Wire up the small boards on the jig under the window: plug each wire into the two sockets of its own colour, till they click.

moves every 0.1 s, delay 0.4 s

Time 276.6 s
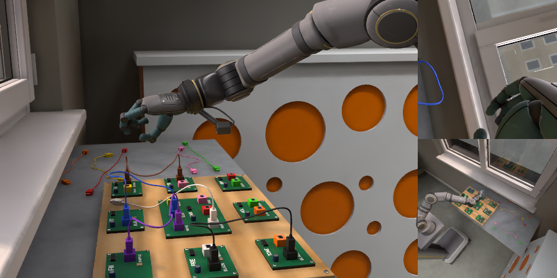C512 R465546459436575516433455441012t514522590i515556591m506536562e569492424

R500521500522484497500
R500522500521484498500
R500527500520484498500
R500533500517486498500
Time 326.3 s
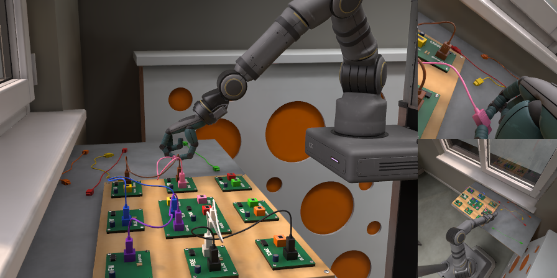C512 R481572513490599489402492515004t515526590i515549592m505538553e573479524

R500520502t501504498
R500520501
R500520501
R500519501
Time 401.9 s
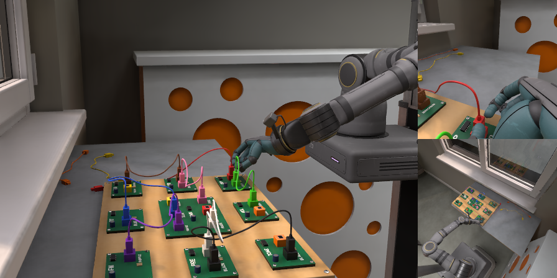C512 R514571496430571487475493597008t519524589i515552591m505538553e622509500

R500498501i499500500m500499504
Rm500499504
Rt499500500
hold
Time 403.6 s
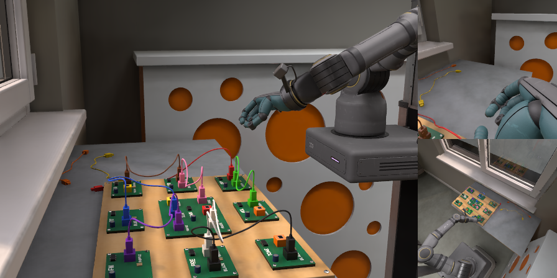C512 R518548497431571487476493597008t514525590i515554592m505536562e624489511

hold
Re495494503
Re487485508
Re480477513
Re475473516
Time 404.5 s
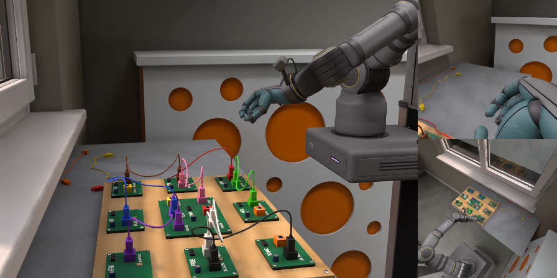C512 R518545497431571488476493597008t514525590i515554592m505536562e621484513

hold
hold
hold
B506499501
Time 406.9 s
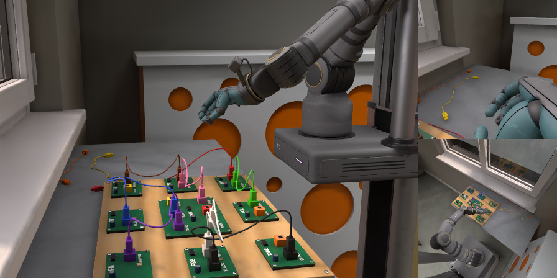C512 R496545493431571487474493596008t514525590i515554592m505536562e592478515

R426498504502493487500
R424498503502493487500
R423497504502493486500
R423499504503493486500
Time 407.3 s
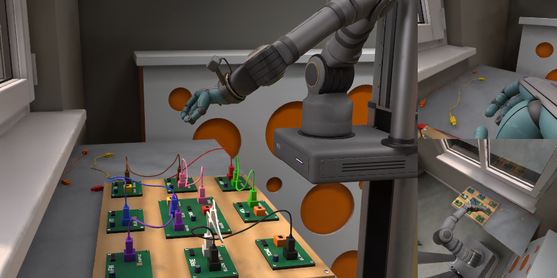C512 R484545493434574486473493596008t514525590i515554592m505536562e585480511

R425506504503492486500
R432517504502492487500
R449536503502492487500
R468552502502493487500
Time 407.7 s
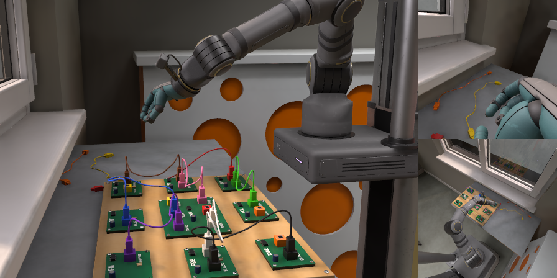C512 R463545494445582485466494594008t514525590i515554592m505536562e566483509

R485562501501494489500
R494562501501496492500
R498554501500497495500
R500543501
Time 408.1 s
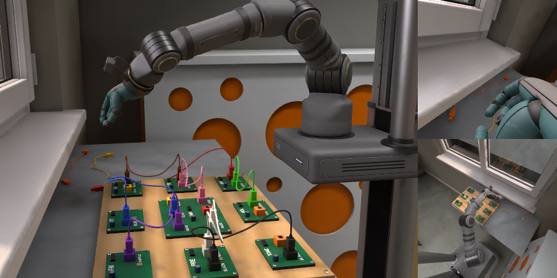C512 R442549494459590484459497591008t514525590i515554592m505536562e545493511

R500532501
R501523501
hold
R500507501
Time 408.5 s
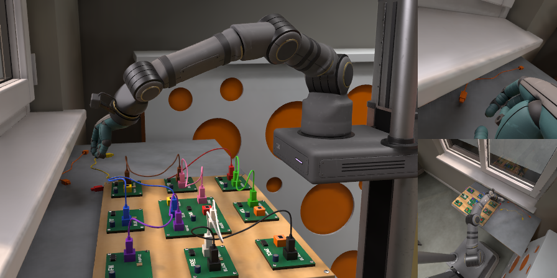C512 R439567494469594484454500589008t514525590i515554592m505536562e537504512

hold
hold
hold
hold
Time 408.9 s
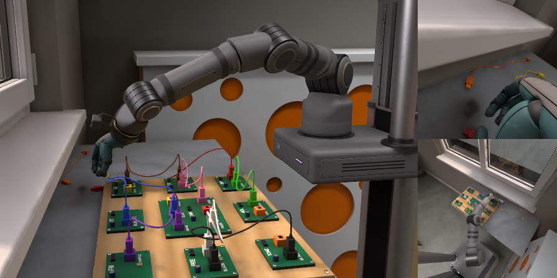C512 R439576495470594484453500588008t514525590i515554592m505536562e535508511

hold
hold
R501499501
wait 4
R498505500
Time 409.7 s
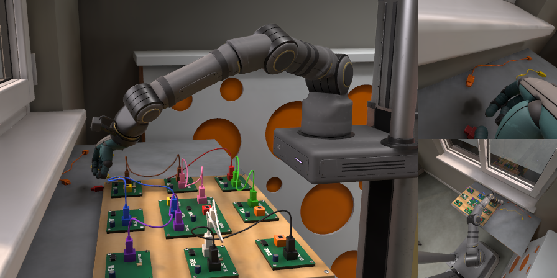C512 R439577495470594484453500588008t514525590i515554592m505536562e535508511

R497511499
R496516499
R496517499
R496514499
R496512499
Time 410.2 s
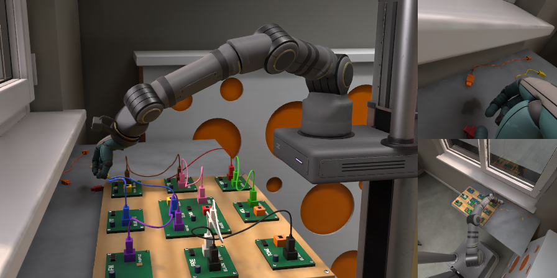C512 R439577494470594484453500588008t514525590i515554592m505536562e535508511

R497510499
R498510500
R499507500
hold
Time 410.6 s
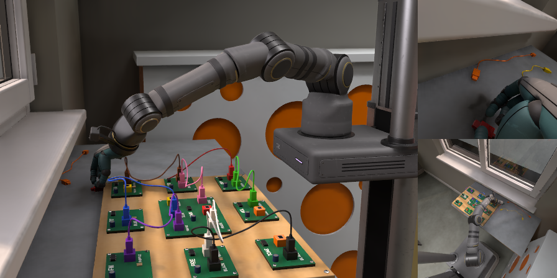C512 R438582494470594484453500588008t515525590i515554592m505536562e534512511

hold
hold
Rt499502500i500497500
R500501501t499504500i501495500
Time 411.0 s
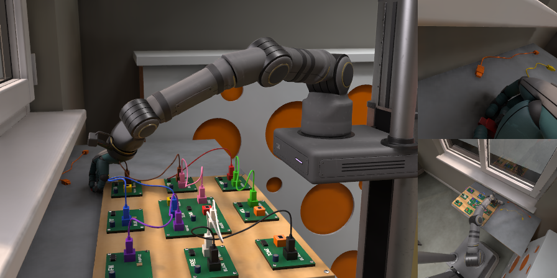C512 R437584493470594484453500588007t515525590i515554592m505536562e532515512

hold
Rt499503500i501495500
Rt499499499i500499499
Rt499503498i500496498m500500498
Rt500506496i501493496m500500497
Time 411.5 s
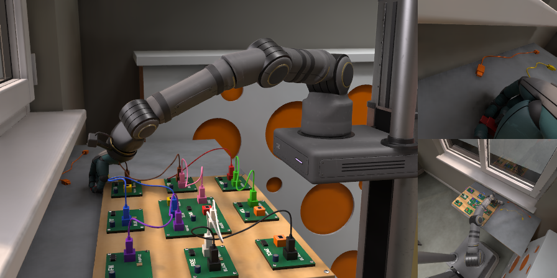C512 R437584493470594484453501588004t516527590i515551591m505536562e532516512

Rt500507496
Rt500508497i501493497m500500497
Rm500500497
hold
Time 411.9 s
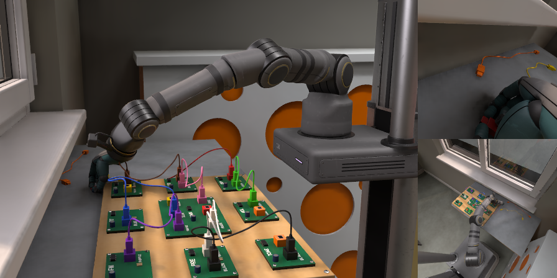C512 R437585493470594484453500588002t516528590i515549591m505536561e532516512

Rt500507498i501493497m500500497
hold
Rt500508497m500500498
R500498501
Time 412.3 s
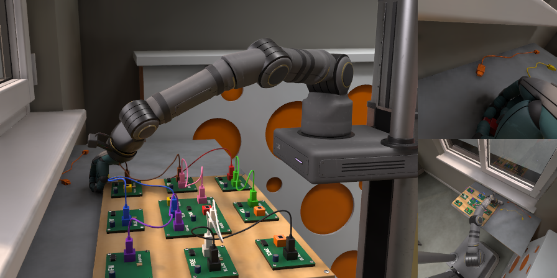C512 R437585493470594484453500588000t516530589i516547590m505536557e532516512

R500492501i501492496m500501498
R500484501
R500476501t500506498i501493497
R500470501t500503499i501496498
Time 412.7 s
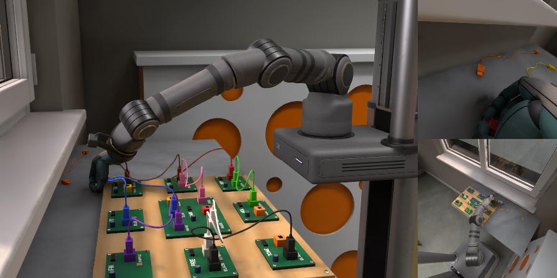C512 R437585493470594484453500588000t516530589i516546591m506536555e532516512

R502468505
R504468511
R507476522
R511484533
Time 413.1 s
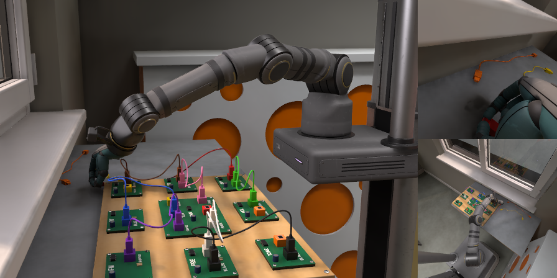C512 R437580494470594484453500588000t515530590i515547591m506537553e533514512

R514492541
R516496545
R517499547t501504498
R517500547t501505498i501495497
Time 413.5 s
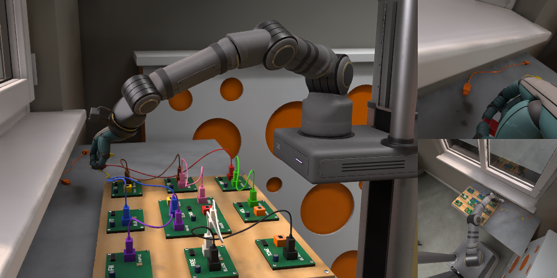C512 R438572497470594484453500588000t515530590i516547591m506537553e535506512

R515504544t501506497i501494496
R513508538t501507497i501493496
R509513527501501500500t501508496i502492496
R506517517t501507497i501493497
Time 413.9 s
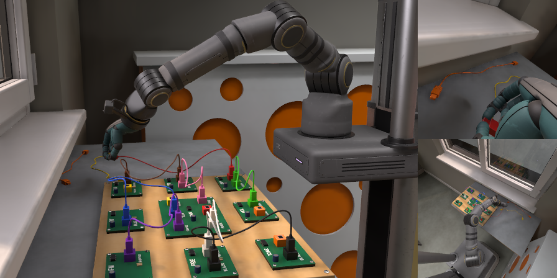C512 R443570510470594484453500588000t515530590i516547591m506537553e540496513

R503519508t500504499i500496498
R501520505t500503499
R500520502i501497498
R500519501
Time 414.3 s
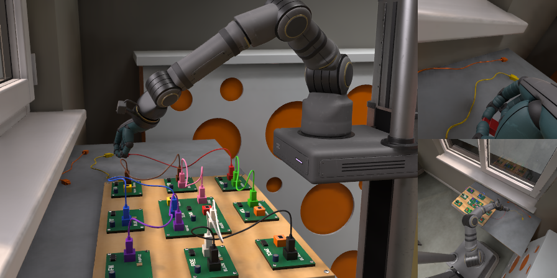C512 R446573521470594484453500588000t516530590i517546591m506537553e543491515

R500519501
R500517501
R500513501
hold
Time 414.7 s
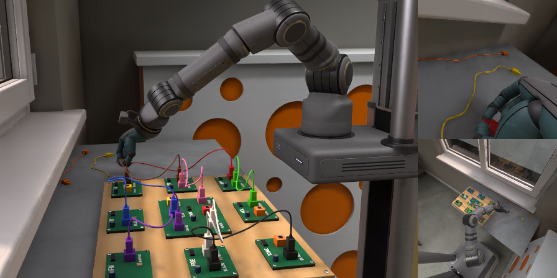C512 R447579522470594485453499589000t515530590i516547591m506537553e542493513

hold
hold
hold
R500498500t501503499i500497499
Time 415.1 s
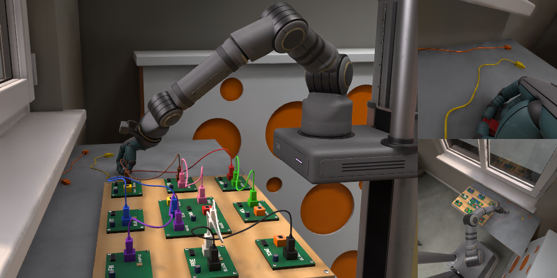C512 R447584522470594485454499589000t515530590i516547591m506537553e541497512

R500497499t500501500i500499500
Rt500499500i500501500
Rt500499500
Rt500498499i500502499
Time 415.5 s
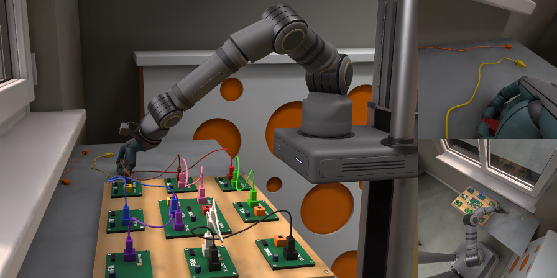C512 R447584522470594485454499589000t515530590i516547591m506537553e540497512

R500498501t500497500i500503500
R502494502t500495501i500504500
R503488503t500497500i500504500m500499503
R505480503t500499500i499503500m500500505
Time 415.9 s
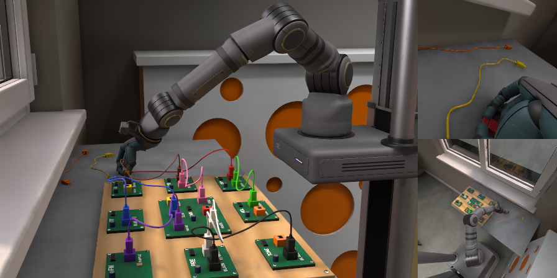C512 R447584522470594485454499589002t515528591i516548592m506537553e541497512

R506474504m500500505
R506472504m500500505
R506474504t499500500m500500504
R504482503m500500504
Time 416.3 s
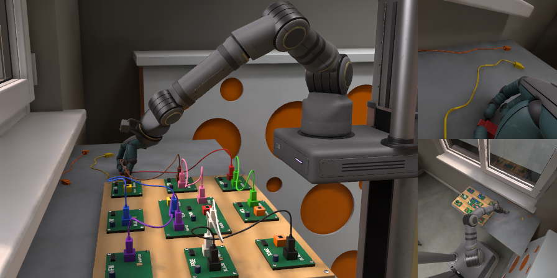C512 R448582522470594485454499589008t515524591i516552592m506537554e541496512

hold
R501496501
hold
hold
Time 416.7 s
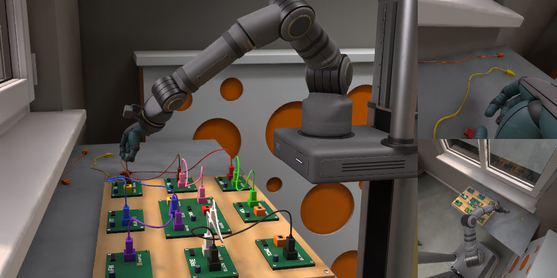C512 R449574523470594485453499589008t515525590i515554592m506537561e544490514

hold
R500492501t500497500i499503500
R500483501
R500468501
R500457501i500501500
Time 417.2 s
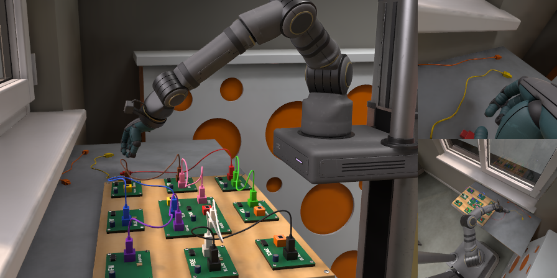C512 R450573523470594485454499589008t514525590i515554592m506537562e545489514

R499448500
R499446501
R499451501
R500460501
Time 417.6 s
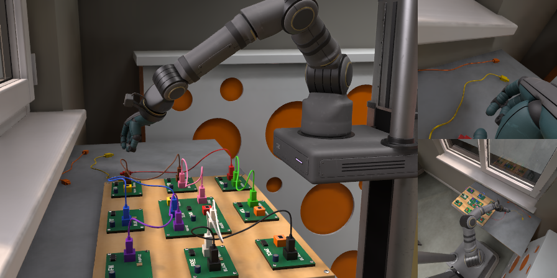C512 R450567523470594485454499589012t514522590i514556592m506537562e546487515

R500470501
R500478500
R500486501
hold
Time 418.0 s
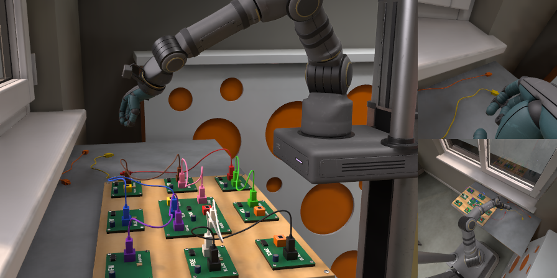C512 R450552523469594485453499589012t514522590i514557592m506537562e550480520

hold
R499499501
hold
hold
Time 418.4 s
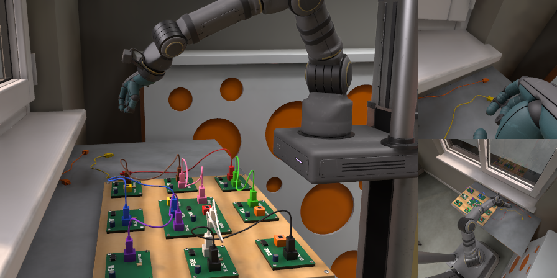C512 R450545523470594485453499589012t514522590i514557592m506537562e552477522

B499501500
B495507500
B486518499
B476532499
B468542499
B464548499
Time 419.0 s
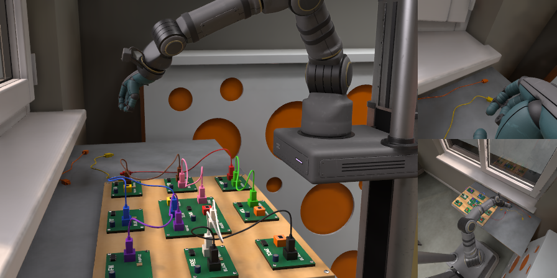C512 R450545523470594485454499589012t514522590i514557592m506537562e552477522

B464548499
B467544499
B474535499
B483523499
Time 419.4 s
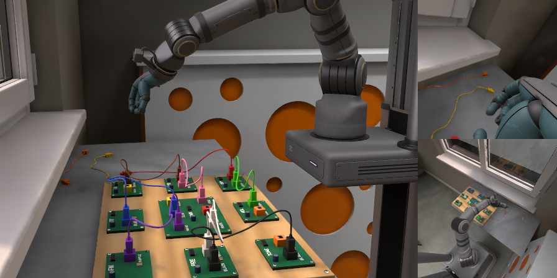C512 R459545515470594485454500589012t514522590i514557592m506537562e561477514

hold
hold
hold
hold
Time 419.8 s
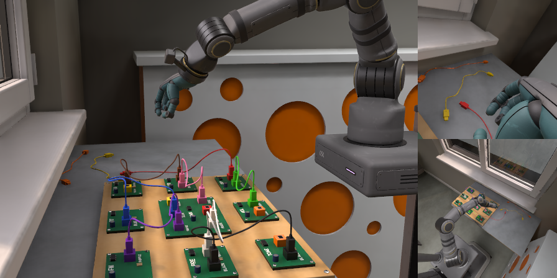C512 R476545500469594485454499589012t514522590i514557592m506537562e577477499

hold
hold
hold
R494500507
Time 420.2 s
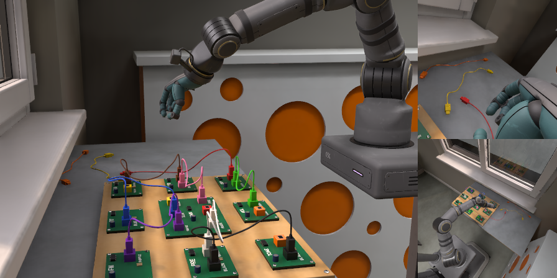C512 R477545499470594485454500589012t514522590i514557592m506537562e579477497

R488500515499500501500
R478500528498500504500
R469500539496500508500
R462500549493500513500
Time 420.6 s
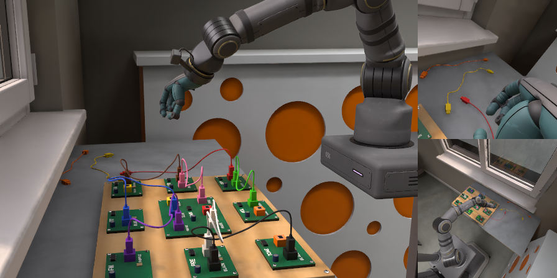C512 R478545498470594485454499589012t514522590i514557592m506537562e579477497

R457502555491499516500
R456509557490499518500
R459520554490499519500
R470539541490500519500
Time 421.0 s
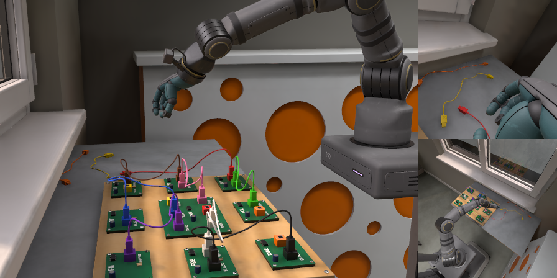C512 R471545506466592483454499589012t514522590i514557592m506537562e576478499

R482556526490500519500
R493566514491500517500
R499567506493500514500
R501558503
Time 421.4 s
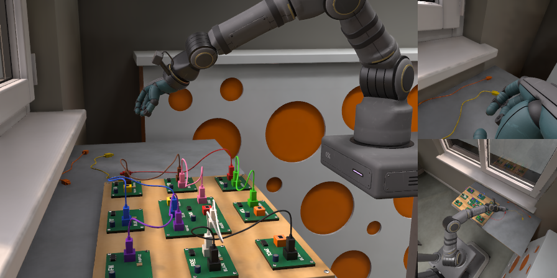C512 R458548522450583474453500588012t514522590i514557592m506537562e568480504

R501547502498500505500
R501534501
R500524501
R500515500
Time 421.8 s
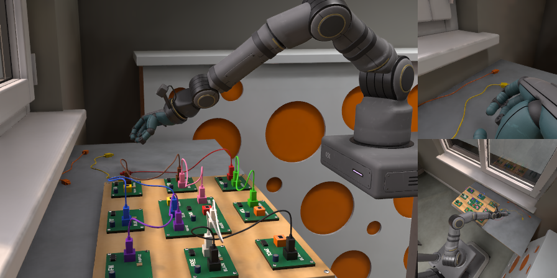C512 R454566526438571467453500588012t514522590i514557592m506537562e561490500

hold
hold
hold
hold
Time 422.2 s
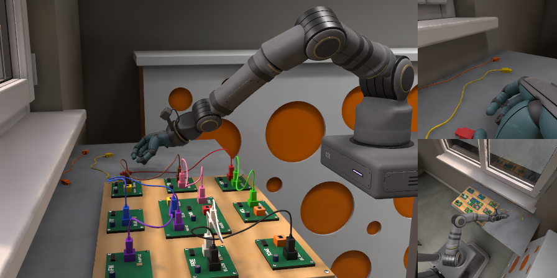C512 R454577526435568466453500588012t514522590i514557592m506537562e557500496

R497504499
R494508497
R492512496
R491514495
R492512496
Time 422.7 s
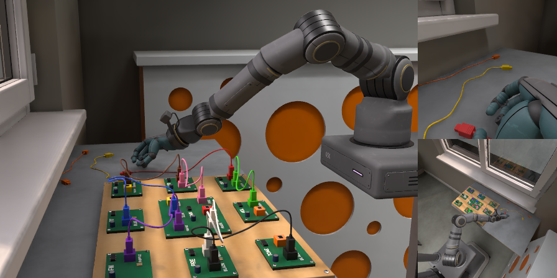C512 R454578526435568466453500588012t514522590i514557592m506537562e557502496

R493510496
R494508497
R496507498
R497505499499499500500
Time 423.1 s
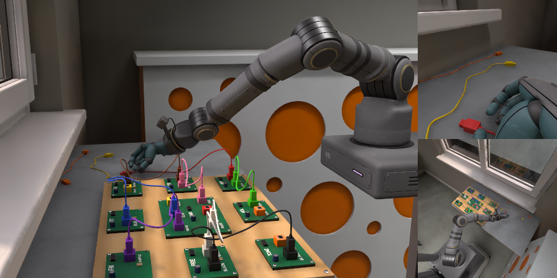C512 R452582525436569466453500588012t514522590i514557592m506537562e556505496

hold
hold
R499503499500500500500
hold
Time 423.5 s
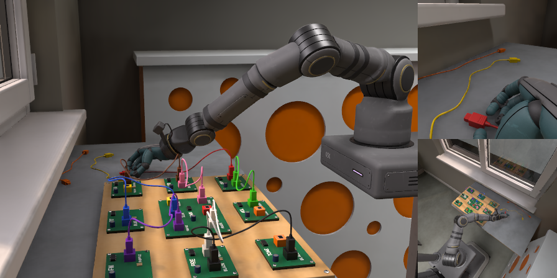C512 R450584524435568466453500588012t515522590i514556591m506537562e554509495

hold
Ri499501501
Rt500503501i500498501
R499502500t500505501i500496501
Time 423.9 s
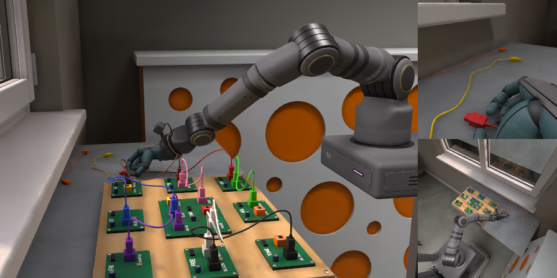C512 R450584524435568465453500588012t515522590i515556591m506537562e554508496

Rt500505500
Ri500495500
Ri500495500
R500502499i500495500
Rt499502500i500495500
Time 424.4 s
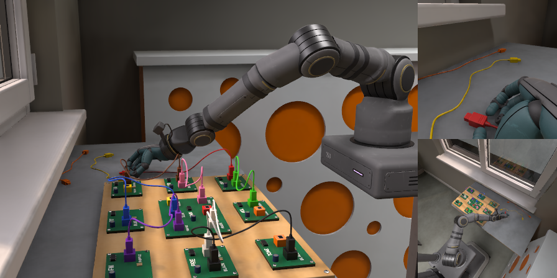C512 R450584524435568466453500588010t515524591i515555591m506537562e554509496

Rt499500499i500498499
R500501499t500505497i501494497m500500498
R500498499t501509496i502491495m500500497
R500493500
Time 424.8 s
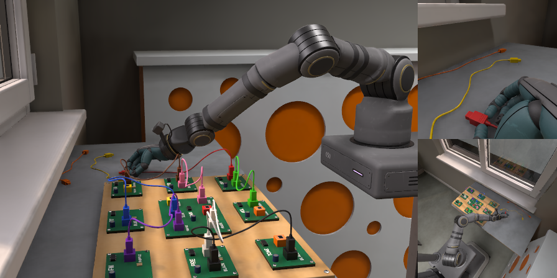C512 R450584524435568466453500588004t515527591i515550592m506537562e554509496

R500485500m500500497
R500479501t500506497i501493497
R500478501t500504498i500496498m500500497
R500480501
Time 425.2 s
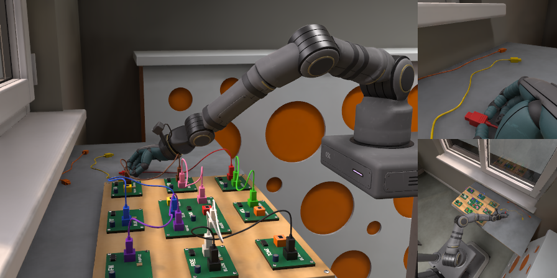C512 R450584524435568466453500588003t515527590i515549591m506537561e554509496

Rm500500497
R500492501
hold
Rm500501498
